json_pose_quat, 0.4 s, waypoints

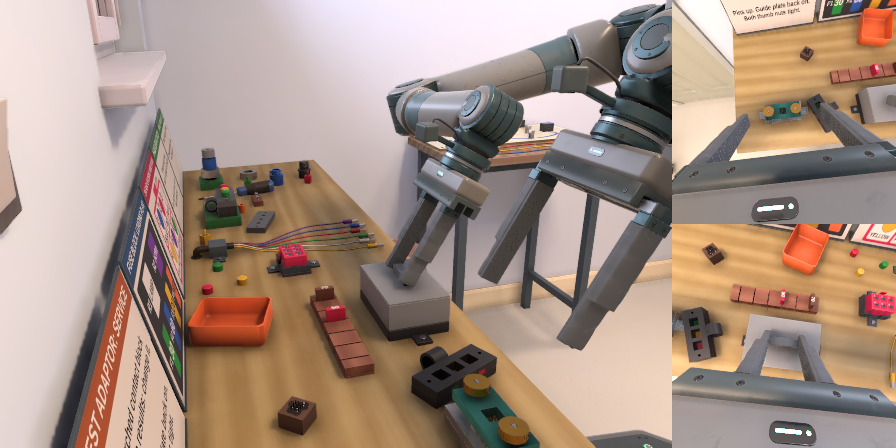R 593 14 78, 51 6 -86, 11 -99 0, 49. L 540 301 171, 50 6 -86, 13 -99 0, 128. Camera 794 761 435, -13 -93 -34, -99 15 -3
{"right": {"position": [0.593, 0.014, 0.078], "rotation": [0.015, -0.963, -0.053, -0.265], "gripper": 0.049}, "left": {"position": [0.540, 0.301, 0.171], "rotation": [0.015, -0.963, -0.063, -0.261], "gripper": 0.128}}

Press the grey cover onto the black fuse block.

{"right": {"position": [0.592, 0.014, 0.056], "rotation": [0.017, -0.964, -0.049, -0.262], "gripper": 0.039}, "left": {"position": [0.541, 0.301, 0.170], "rotation": [0.019, -0.964, -0.058, -0.259]}}
